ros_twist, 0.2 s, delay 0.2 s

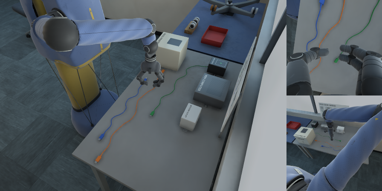R 678 -63 119, 3 -3 -100, 88 47 2, 27, tips 0 -26 159, 15 24 160, -15 24 160. Base. Camera 1153 -809 976, -39 55 -73, 82 57 -1

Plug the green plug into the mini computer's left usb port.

twist: {linear: {x: 0.138, y: -0.167, z: -0.107}, angular: {x: -0.02, y: -0.02, z: -0.48}}
gripper: {position: 0.028}
thumb: {thumb_x: 0.000, thumb_y: 0.000, thumb_z: 0.000}
index: {index_x: 0.000, index_y: 0.000, index_z: 0.000}
middle: {middle_x: 0.000, middle_y: 0.000, middle_z: 0.000}
cmd_vel: {linear: {x: 0.000, y: 0.000}, angular: {z: 0.00}}
